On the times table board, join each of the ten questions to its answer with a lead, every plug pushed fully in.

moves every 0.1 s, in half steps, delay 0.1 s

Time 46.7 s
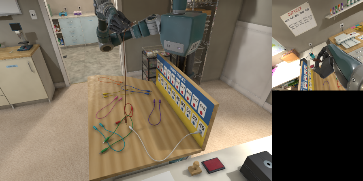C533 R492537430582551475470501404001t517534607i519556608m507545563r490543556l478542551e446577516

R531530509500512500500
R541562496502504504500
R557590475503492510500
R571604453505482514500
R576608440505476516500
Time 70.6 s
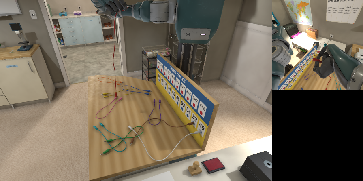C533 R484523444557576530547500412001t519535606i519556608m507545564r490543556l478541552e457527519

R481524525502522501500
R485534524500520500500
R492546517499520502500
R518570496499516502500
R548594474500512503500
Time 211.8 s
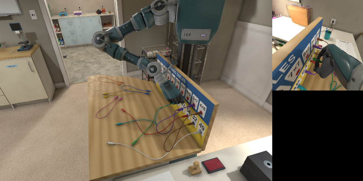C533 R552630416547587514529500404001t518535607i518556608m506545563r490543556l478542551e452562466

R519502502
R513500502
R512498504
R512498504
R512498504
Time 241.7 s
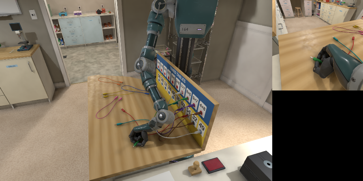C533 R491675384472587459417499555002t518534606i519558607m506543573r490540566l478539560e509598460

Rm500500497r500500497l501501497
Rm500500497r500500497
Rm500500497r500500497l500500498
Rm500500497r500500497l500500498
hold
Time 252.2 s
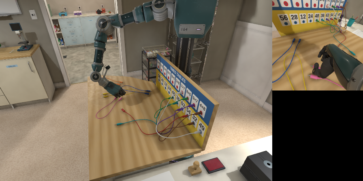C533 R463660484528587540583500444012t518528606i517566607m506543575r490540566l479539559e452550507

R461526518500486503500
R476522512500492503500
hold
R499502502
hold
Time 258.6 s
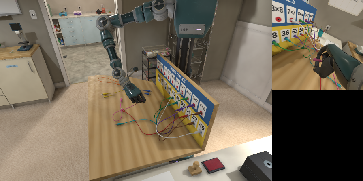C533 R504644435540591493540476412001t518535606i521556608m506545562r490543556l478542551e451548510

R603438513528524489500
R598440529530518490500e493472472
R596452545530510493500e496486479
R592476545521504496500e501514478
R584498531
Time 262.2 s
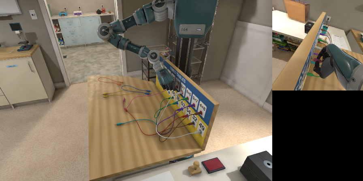C533 R549630445540591506517499402001t518535606i519556607m506545562r489543556l478542551e454557497

R526500509500512500500t503522487
R530498510500512500500t504522486
R530496510500510500500m500500499
R532498511501506498500
R532498511500504497500
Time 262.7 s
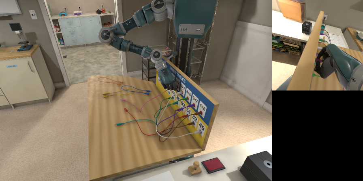C533 R551630446540592502508499400000t514536605i519556607m506545563r489543556l478542551e456563496

R530498510t507520488
R516498505500498500500
R504498501501492498500
R498498499500490500500
R498498499
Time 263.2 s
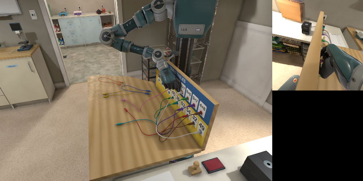C533 R552630446541591503508499400000t513537605i519556607m506545563r489543556l478542551e456564496

hold
hold
R502500501t503511494i502489494
Rt499500500i500499500
Rt500499500i500501500
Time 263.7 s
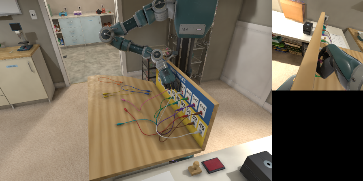C533 R552630446540591503511499401000t514536606i519556608m506545563r489543556l478542551e456562496

Rt500499500i500501500
Rt500498500i500502500
Rt500497500i500502499
Rt501491501i499509499m500499504r500499502l501498502
Rt503493501m500498507r500498506l500499503
Rt503497500i499505500m500498507r500500505l501498505
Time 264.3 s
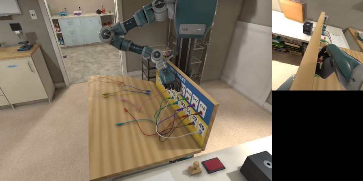C533 R552630446540591503511499401011t514528606i518564607m506544565r490542558l478541552e456562496

Rm500500506r500500503l500499504
R494492498t501501500m500501505r500500502
R479480494r500500502l500500502
R457466490500494500500r500500502
R435456486500486503500r500500502l501500502
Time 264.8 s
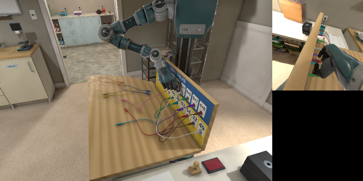C533 R549628445540591504511499401013t517527607i518567607m506544574r490541563l478540557e454559497

R431460482499476504500
R442474484499470504500r500499501
R454484485499466504500r500499501
R457488487500466507500e492446497
R457490487498466506500
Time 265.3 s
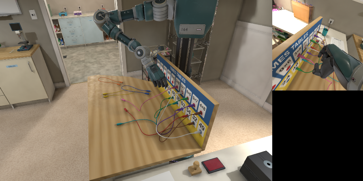C533 R532620441535593512534499406013t517528607i518567607m506544574r490541565l479539559e450541504

R457492487498466506500
R461492488498466506500
R464490488496466505500e500492503
R461490488496464505500e500504510
R448488486495454506500e500506503
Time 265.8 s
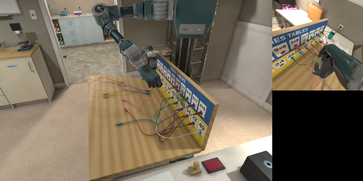C533 R521618438526595518560499420013t517528607i518567607m506544574r490540566l479539559e449533502

R432484481494442508500e500506490
R425484476494434505500e500504470
R425488476492428504500e500500457
R431492478493426502500
R437498480494426501500
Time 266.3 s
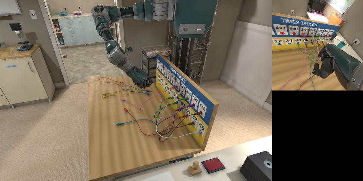C533 R501615432510597522593499463013t517528607i518567607m506544574r490540566l479539559e449534498

R446506484496428502500
R455514486499428502500
R466522489503426502500e520508415
R473530492506426505500
R484538495507426508500
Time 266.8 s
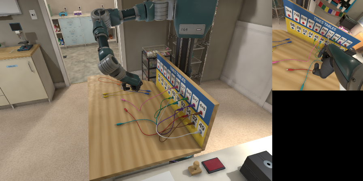C533 R488618428496597522596498527013t517528607i518567607m506544574r490540566l479539559e452536479

R494546498508428509500
R506552502510428510500
R514556505513428512500e546526419
R519558505511428516500e550526425
R519560505508430516500e551530433
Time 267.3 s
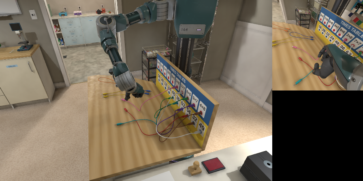C533 R487631428474594521561499579013t517528607i518567607m506544574r490540566l479539559e461542459

R519562505505430516500e553528437
R518562506505430516500
R516556505504438515500
R516548505500450513500
R512536504498466509500
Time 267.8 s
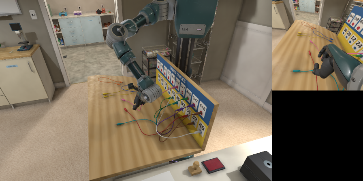C533 R491647428453588503506499600013t517528607i518567607m506544574r490540566l479540559e475550444

R510524503498476506500
R506514502499488504500
hold
R502498501500500500500
hold
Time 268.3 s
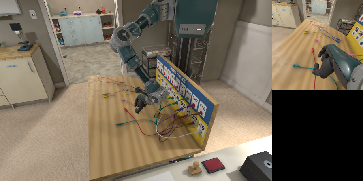C533 R492651428450586496491500600013t517528607i518567607m506544574r490540566l479539559e479554441

R502498501
B501501495
B503503486
B505505473
B507507461
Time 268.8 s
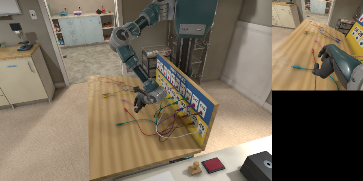C533 R490651429450587497494500600013t517528607i518567607m506544574r490540566l479539559e479553442

B510509449
B512511440
B513513432
B514513426
B515514421
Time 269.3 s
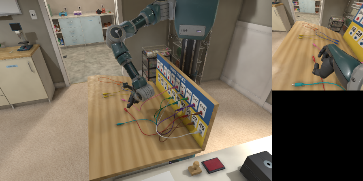C533 R480651441451587507514500599013t517528607i518567607m506544574r490540566l479540559e472553455

B515514419
B515515419
B515514420
B515514423
B514512429
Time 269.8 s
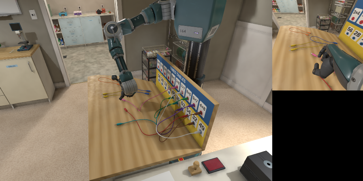C533 R470651462455587521542500591013t517528607i518567607m506544574r490540566l479539559e466553478

B512511437
B510510445
B508509455
B506506467
B504504479
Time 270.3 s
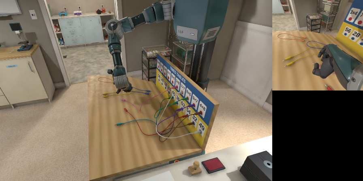C533 R467651478460587530560500580013t517528607i518567607m506544574r490540566l479539559e466553495

hold
hold
hold
hold
hold
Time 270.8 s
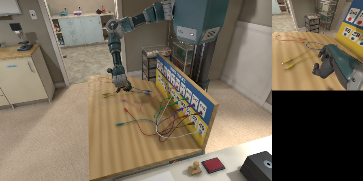C533 R467651480461587531562500579013t517528607i518567607m506544574r490540566l479539559e467553498

R503518492
R502538487500498500500
R502554487
R503560490
R505554494e523552493
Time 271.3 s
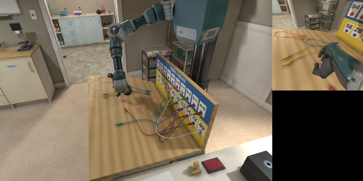C533 R467660478461587531561500579013t517528607i518567607m506544574r490540566l479540559e469558495

R504536495
R503518500
R501504498499498502500
hold
hold
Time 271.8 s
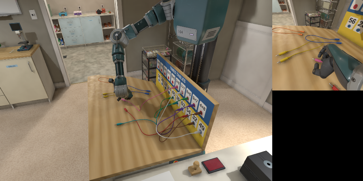C533 R467667477460587530560500580013t517528607i518567607m506544574r490540566l479539559e473566493

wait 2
R508504503
R516512509501500498500
R519520512
R514524508
R508524503
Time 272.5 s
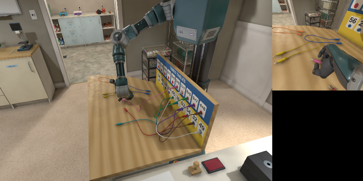C533 R469669479461587530560499580013t517528607i518567607m506544574r490540566l479539559e473568494

R504522501
R503518500
R503512500
R501508498t500505500i500495501
hold
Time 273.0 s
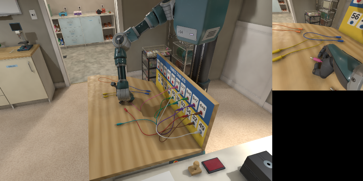C533 R470674480461587531560499580013t517528607i518567607m506544574r490540566l479540559e476571492

Rt500504500i500495500
Rt500502500i501494500
R503502500
R503504500t500502500i501495500
Rt500503500i501495500
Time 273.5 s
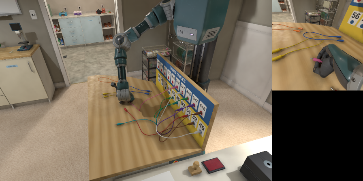C533 R470675479461587530560499580003t518533606i518558608m506544574r490540566l479539559e476572492

Rt500500499i500498499
R502506501t500505498i501494497m500500498r500500498l500500499
Rt500509496i501491495m500500497r500500497l500500497
Rt500510496i501490495m500500497r500500497l501500497
Rm500500497r500500497
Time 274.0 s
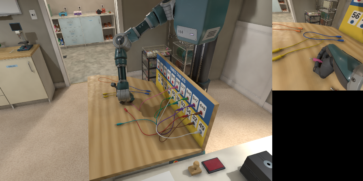C533 R470675480461587531560499580001t518534606i519556607m506544572r490540564l478540558e476572492

Rm500500497r500500497l501501498
Rm500500497l500501498
Rm500500497r500501497l500500498
Rm500500497l500500498
hold
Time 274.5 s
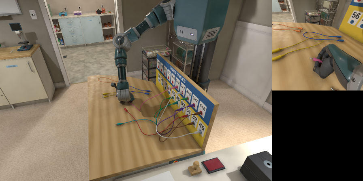C533 R470675480461587531560499580000t518534606i519555607m507544567r490541559l479540554e476572492

Rm500500497r500501498l500501498
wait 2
R503492500m500501499r500501499l500501499
R504478498499500502500
R504460498500502503500t501507497i502492496
R510446497502506501500t500504498i501494497
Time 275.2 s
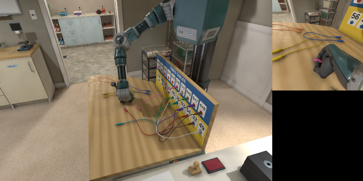C533 R470673479461587530560500580001t518534606i519556608m507545563r490542556l478542551e475571493

R521438496502522501500i501495498
R534440491502538501500
R545452487502550501500t500505498i501493497
R554462486502560501500t501506497i502492495e495492519
R558468484502564501500t501507497e497496523
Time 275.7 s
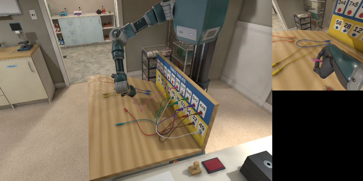C533 R476659478468586539577500563001t518534606i518556609m507545563r490543556l478542551e471565498

R558470484502564501500t501508496i502491494e497498530
R558476486502564501500t501509495i501490494e499504537
R556478485503564500500e501500546
R558480486501564498500e502500550
R558484486501564498500e504500554
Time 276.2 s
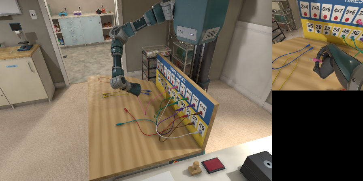C533 R492652474494585552599500511001t518534606i521555608m507545563r490543556l478542551e471564507

R558490486503564500500
R556494485503564500500
R558498486500564500500
R557502488500566500500
R557506488501566498500e519502567
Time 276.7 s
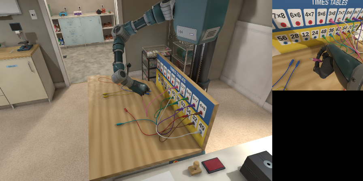C533 R507649471524584549590500455001t518534606i521555608m507545563r490543556l478542551e473565521

R558510486501564498500e522500564
R558512486500564500500e524500564
R560512488498564499500e529502565
R563514493498558499500
R565514497500550500500
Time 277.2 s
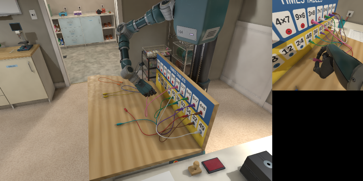C533 R522651467548583529550501414001t518534606i521555608m507545563r490543556l478542551e478565538

R564514501500536500500
R561510506500522500500t502509496
R547506508498510499500t502507496i500492495
R531504506t502505498i499494497
R516502502t501504499i499495498
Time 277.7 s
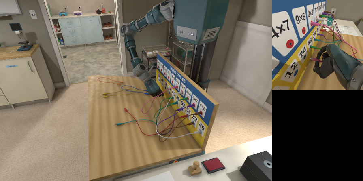C533 R537654467555582514524500403001t519534606i520555608m507545563r490543556l478542551e483567545

R510500500
Rt500504498i501495497
R503500500m500500501l501500501
hold
hold
